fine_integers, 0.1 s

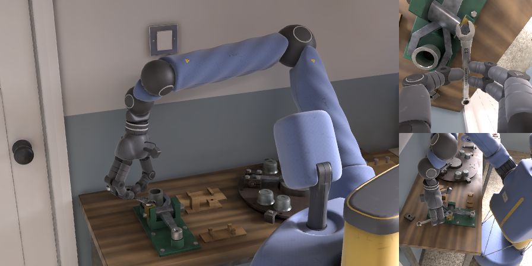R 623 45 78, 0 18 -98, -7 98 18, 6, tips 0 -13 159, 15 14 161, -15 15 161. Camera -588 951 877, 67 -64 -38, -70 -72 -1
62268,4516,7806,-1045,31226,2786,558,0,-1343,15874,1517,1399,16090,-1517,1533,16124

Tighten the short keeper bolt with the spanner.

62266,4768,7797,-2066,31238,2747,0,0,-343,15302,1517,168,15344,-1517,203,15298
